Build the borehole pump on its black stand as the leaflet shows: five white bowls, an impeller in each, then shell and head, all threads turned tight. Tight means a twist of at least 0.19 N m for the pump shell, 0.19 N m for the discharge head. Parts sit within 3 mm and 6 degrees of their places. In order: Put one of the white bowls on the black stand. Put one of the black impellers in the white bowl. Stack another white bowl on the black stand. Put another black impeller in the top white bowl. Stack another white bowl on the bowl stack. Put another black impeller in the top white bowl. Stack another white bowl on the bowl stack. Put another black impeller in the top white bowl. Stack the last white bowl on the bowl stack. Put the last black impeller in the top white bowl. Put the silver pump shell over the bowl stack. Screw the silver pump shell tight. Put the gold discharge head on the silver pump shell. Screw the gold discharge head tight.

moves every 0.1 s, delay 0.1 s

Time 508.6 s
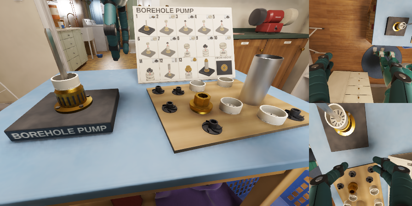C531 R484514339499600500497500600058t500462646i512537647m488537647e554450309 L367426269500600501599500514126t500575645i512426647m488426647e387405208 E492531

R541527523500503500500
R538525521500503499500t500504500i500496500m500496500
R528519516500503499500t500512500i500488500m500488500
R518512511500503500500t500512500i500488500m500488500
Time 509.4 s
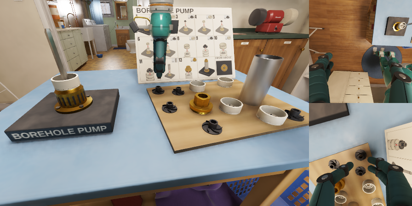C531 R505528350500600500504500600032t500475645i512524646m488524646e566457309 L367426269500600501599500514126t500575645i512426647m488426647e387405207 E492531

Rt500507498i500494499m500494499
Rt500501500i500499500m500499500
R500503500500498500500t500501501i500498501m500498501
R499508499500494500500t500500501i500500501m500500501
R499517499500492500500t500505499i500496499m500496499
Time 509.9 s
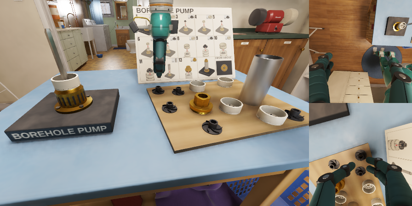C531 R505529350500600500501500600026t500478645i512521647m488522646e565458309 L367426269500600501599500514126t500575645i512426647m488426647e387405207 E492531

R499525499500491500500t500501500i500498500m500499500
R500526499500493500500i500499500m500499500
R500520500e497507500
R500511500t500504500i500495500m500496500
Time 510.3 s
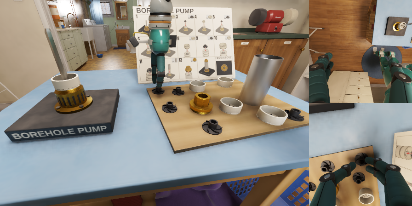C531 R504539350500600499490501599022t500480645i512519647m488520646e564463309 L367426269500600501599500514126t500575645i512426647m488426647e387405207 E492531

Rt500504500
Rt500504500i500495500m500495500
Rt500504500i500495500m500496500
Rt500504500m500496500
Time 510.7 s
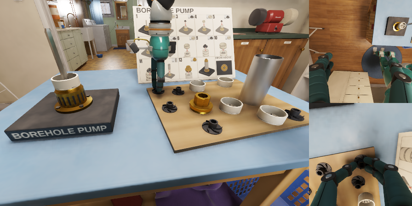C531 R504541350500600500490500599013t500484645i512514647m488515646e564463309 L367426269500600501599500514126t500575645i512426647m488426647e387405207 E492531

Rt500500501i500499500m500499500
Rt500503499i500498499m500498499
Rt500506497i500495498m500496498
R500501500t500507496m500495498
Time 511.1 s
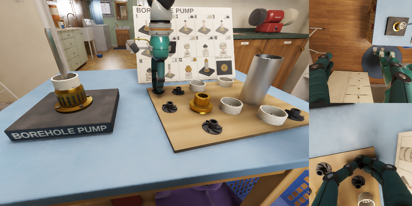C531 R504541350500600500490500599011t500485646i512513647m488514646e564463309 L367426269500600501599500514126t500575645i512426647m488426647e387405208 E492531

Rt500508497i500493498m500494499
hold
Rt500507498
Rm500495498
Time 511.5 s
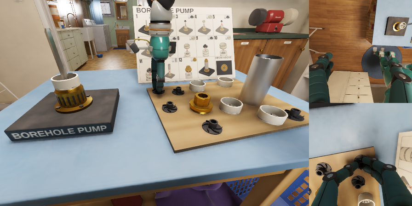C531 R504541350500600500490500599009t500486645i512512647m488513647e564463309 L367426269500600501599500514126t500575645i512426647m488426647e387405208 E492531

R499495499
R496485498
R489473494
R478462487500499500500
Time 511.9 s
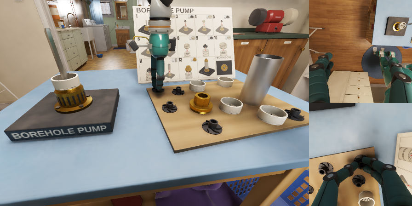C531 R503537349500600500490500599009t500486645i512512647m488513646e564460309 L367426269500600501599500514126t500575645i512426647m488426647e387405207 E492531

R469457481
R463456478m500494498
R461457477500499500500t500508497e473475497
R460458476e470474495
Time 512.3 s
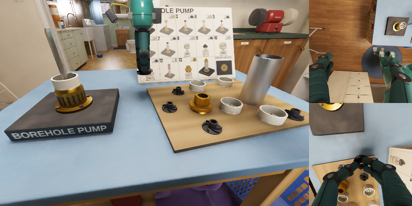C531 R489518340500600500489500599009t500486645i512512647m488513646e555450309 L367426269500600501599500514126t500575645i512426647m488426647e387405208 E492531

R460458476
R460459476500499500500i500493497
R460460476
R460463475
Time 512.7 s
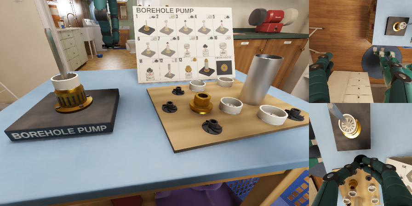C531 R469497328500600500487500599009t500487645i512512646m488513646e540440305 L367426269500600501599500514126t500575645i512426647m488426647e387405208 E492531

R466473479499499500500m500493497
R476488486
R487498492t500509496
R495500497
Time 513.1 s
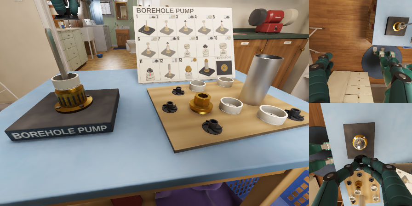C531 R458490321500600499486501599009t500487645i512512646m488513646e529438300 L367426269500600501599500514126t500575645i512426647m488426647e387405208 E492531

R499500500
Rt500509496i500493497
Rm500492497
R496501500501503500500
